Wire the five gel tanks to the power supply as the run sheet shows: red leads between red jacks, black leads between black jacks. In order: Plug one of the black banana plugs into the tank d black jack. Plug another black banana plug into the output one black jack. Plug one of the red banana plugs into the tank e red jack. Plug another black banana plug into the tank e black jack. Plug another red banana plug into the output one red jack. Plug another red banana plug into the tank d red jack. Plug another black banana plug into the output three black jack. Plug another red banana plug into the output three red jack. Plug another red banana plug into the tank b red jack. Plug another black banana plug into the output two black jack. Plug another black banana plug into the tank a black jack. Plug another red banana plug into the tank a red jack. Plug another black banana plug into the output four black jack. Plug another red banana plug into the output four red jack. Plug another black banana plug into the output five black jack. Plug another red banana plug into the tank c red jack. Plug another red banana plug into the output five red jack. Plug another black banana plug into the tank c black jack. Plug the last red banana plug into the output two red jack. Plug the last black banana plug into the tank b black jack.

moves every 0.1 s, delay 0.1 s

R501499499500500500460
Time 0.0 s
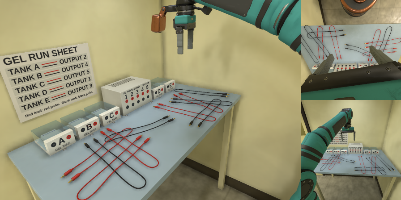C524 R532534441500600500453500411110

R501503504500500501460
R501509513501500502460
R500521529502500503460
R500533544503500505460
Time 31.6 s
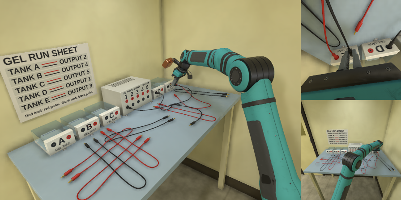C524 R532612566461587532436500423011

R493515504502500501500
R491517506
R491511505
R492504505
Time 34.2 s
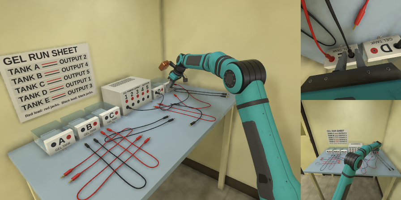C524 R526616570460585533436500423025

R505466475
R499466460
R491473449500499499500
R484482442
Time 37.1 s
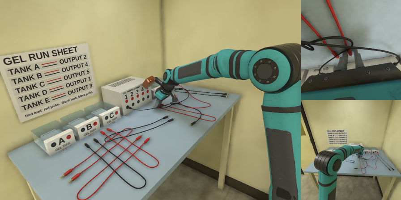C524 R499627509459587529443500418020

hold
R500499499500500500480
hold
hold
hold
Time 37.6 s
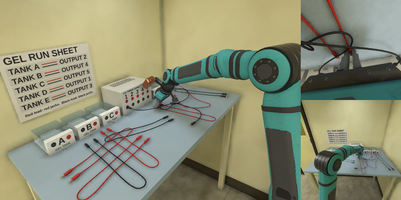C524 R499627509459587529443500418011

R498494500
R495487502
R489473505
R482458509
R481457509
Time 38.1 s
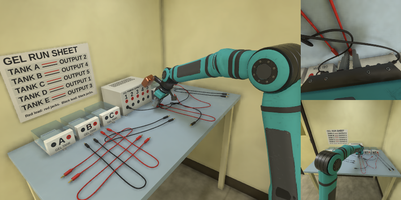C524 R497622510459587529443500418011

R487470506
R495485502
hold
hold
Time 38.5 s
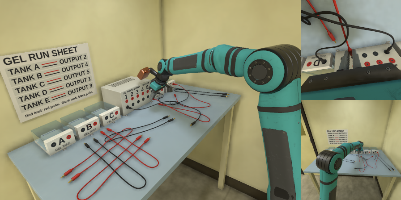C524 R493613512459587529443500418011

hold
hold
hold
hold
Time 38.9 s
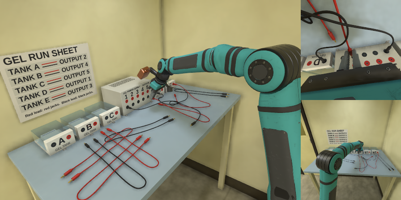C524 R493613512459587529443500418011

hold
hold
hold
hold
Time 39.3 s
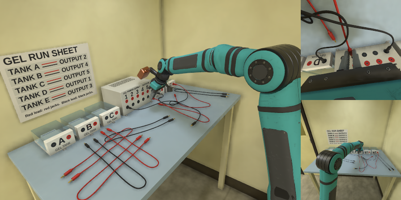C524 R493613512459587529443500418011

hold
hold
hold
R499497498
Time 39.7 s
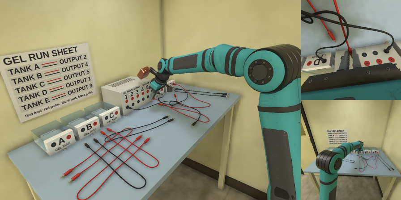C524 R493613512459587529443500418011

R495493493500501500500
R488487485
R478479472500502500500
R468473460500502500500
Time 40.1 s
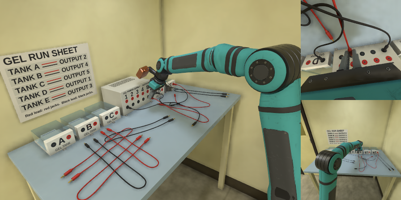C524 R488609507460587529441500419011

R462471452500503500500
R459473449500503500500
R458480453500503500500
R459489461500503500500
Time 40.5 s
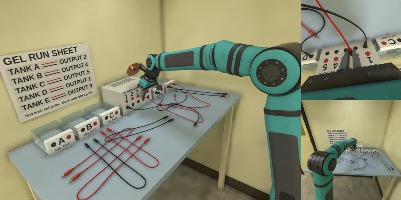C524 R474601492461587531438501421011

R466498475500503501500
R476503487
R487504495
R494502498500501500500
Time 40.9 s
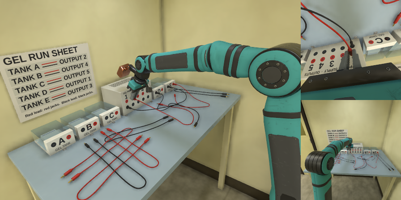C524 R466602487461587532437500423011

hold
R500499499
hold
hold
hold
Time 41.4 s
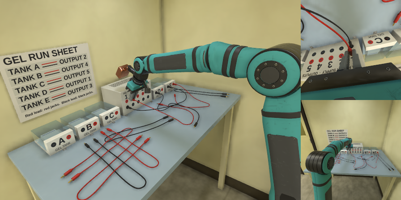C524 R466602487462587532436500423011

hold
R497507501
R494515504
R492516505
R492511505
R493503505
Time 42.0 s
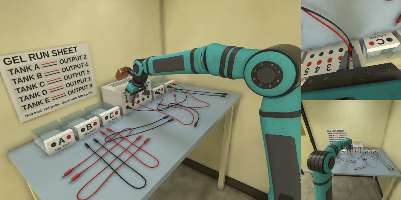C524 R464607489462587532436500423011

R492500506
R490499508
R489499508
R489498508
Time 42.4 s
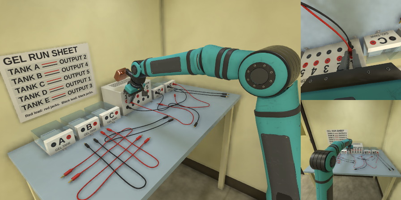C524 R461608492462587532436500423011

R490498507
hold
hold
hold
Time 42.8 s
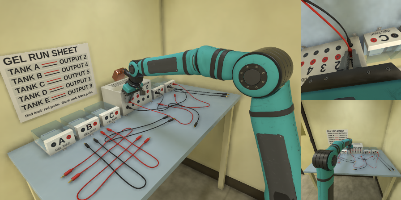C524 R459608493463588531436500423011

R499498500
R501498498
hold
R501498498
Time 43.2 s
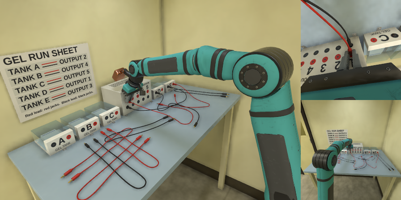C524 R459608493462587532436500423011

R501498498
hold
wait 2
R501498498500500500514
hold
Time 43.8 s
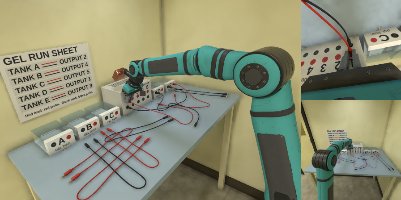C524 R459608493462587532436500423023

hold
hold
R501497498
R503490496
R508482495
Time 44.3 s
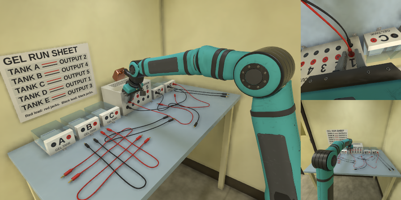C524 R460607492462587532436500423025

R520472497
R532468502500499501500
R545475511501498502500
R552487520502498502500
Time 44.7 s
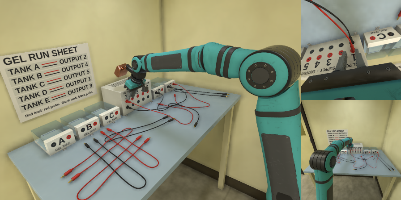C524 R469598493461586532437500423025

R555499526502498502500
R555507530502498502500
R554512531502497502500
R553516531502497502500
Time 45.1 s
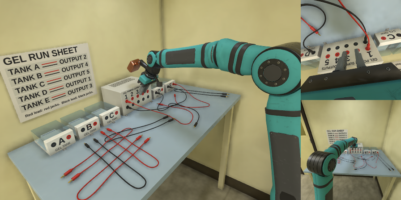C524 R487600503458585532439500421025

R551521531502497503500
R548526531503498503500
R539531528503498503500
R530534523502498502500
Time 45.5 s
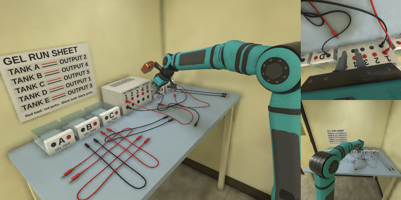C524 R501607512454583533441499419025

R518530515502498501500
R509524509501499501500
R503513503
hold
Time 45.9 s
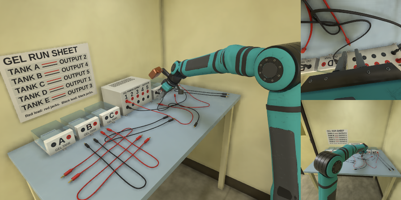C524 R507617517452581533443500418025

hold
hold
R506506496500497500500
R511514493501496500500
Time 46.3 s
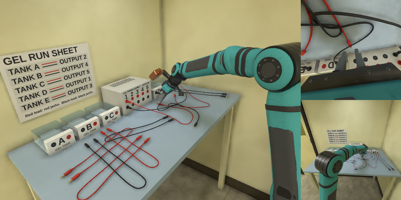C524 R507618517452581533443500417025

R511519493501496500500
R507519495
R503516497
R500512499
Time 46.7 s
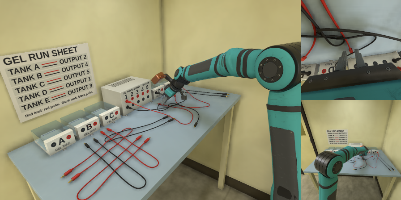C524 R510625516450581532446500416025

R496506501
R492502504
R489500506
R488499506
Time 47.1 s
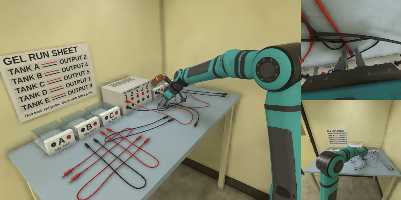C524 R508627517450581532446500416025

R488499506
R500498499
hold
hold
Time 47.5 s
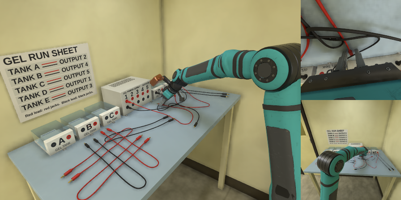C524 R507627517450581532446500416025

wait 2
R499498500
R497498501
R496498502499500500500
R496498502
R497498501
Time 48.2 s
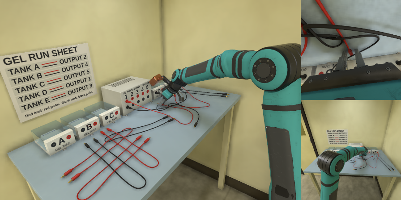C524 R506627518450581531446500416025

hold
hold
hold
R500498499501500500490
R500498499501500500490
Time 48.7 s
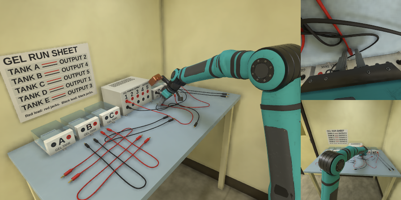C524 R505627519450581531446500416025

R501498499500500500492
R501498499500500500493
R501499499500500500494
R500499499500500500495
